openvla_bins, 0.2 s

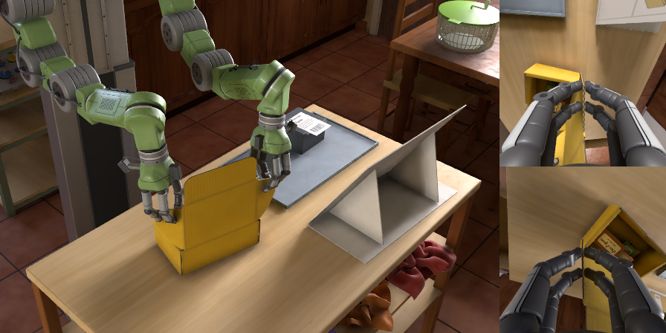R -182 108 1376, 11 84 53, 31 -53 79, 0, tips 19 -6 146, 18 8 146, -18 7 146, -18 -7 146. L 43 40 1479, -4 90 43, 74 32 -59, 0, tips 18 7 147, 18 -7 146, -18 -7 146, -18 7 146. Base. Camera 1068, 3 -81 -59

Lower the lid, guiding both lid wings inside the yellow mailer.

129 128 129 129 137 133 0 128 128 128 128 128 128 128 128 128 128 128 128 126 127 130 129 109 118 0 128 128 128 128 128 128 128 128 128 128 128 128 128 128 128
